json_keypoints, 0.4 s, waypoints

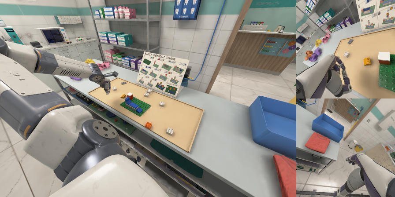R 350 -486 308, 0 0 -100, 100 0 0, 96, tips 15 -12 123, 21 106 124, 4 106 125, -13 107 122, -28 104 102. L 252 704 100, 1 0 -100, -49 -87 0, 15, tips 17 -27 107, 18 -69 108, 6 -45 63, -11 -42 56, -22 -42 51. Base. Head 52 39. Camera 103 67 518, 48 61 -63, 78 -62 0
{"right": {"points": [350.4, -485.8, 427.7, 292.5, -485.8, 307.6, 408.5, -485.7, 307.7], "thumb": [14.9, -12.0, 123.1], "index": [21.1, 105.6, 124.2], "middle": [3.9, 106.3, 125.3], "ring": [-12.6, 106.7, 121.6], "little": [-28.1, 104.4, 102.2]}, "left": {"points": [251.4, 704.2, 220.1, 243.6, 688.8, 100.0, 260.9, 719.7, 100.2], "thumb": [17.1, -26.6, 106.6], "index": [18.0, -68.6, 107.5], "middle": [6.4, -45.3, 62.6], "ring": [-10.5, -42.5, 56.1], "little": [-21.9, -41.6, 51.3]}, "base": [0.0, 0.0, 0.000], "head": [0.901, 0.682]}

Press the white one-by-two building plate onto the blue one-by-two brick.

{"right": {"points": [350.8, -485.9, 427.5, 292.9, -485.8, 307.5, 408.9, -485.7, 307.6]}, "left": {"points": [301.9, 620.2, 220.1, 294.5, 612.4, 100.1, 311.5, 623.8, 100.1], "thumb": [17.9, -39.8, 101.2], "index": [20.0, -54.6, 100.6], "middle": [6.5, -45.4, 62.6], "ring": [-10.7, -42.7, 55.8], "little": [-21.3, -41.2, 51.6]}, "base": [0.0, -0.1, 0.000]}
